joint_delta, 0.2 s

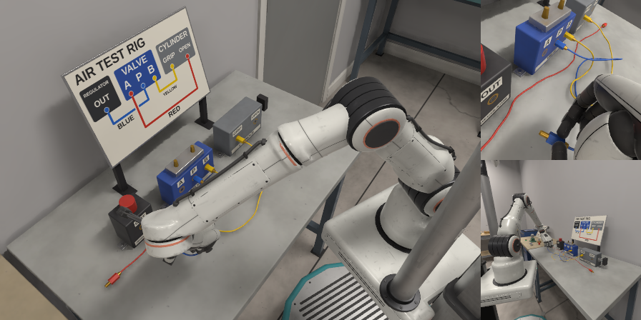R joints -76 36 88 -52 85 128, 310 547 56, 8 25 -96, 50 -85 -18, 0, tips 24 50 155, 26 78 157, 10 63 90, -14 60 80, -31 59 73. Torso joints 530. Base. Camera -209 670 957, 58 -34 -74, -51 -86 0

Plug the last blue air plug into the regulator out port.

R501509482513526533500t503519490i504482488m500500500r499501499l500500500 B500500500
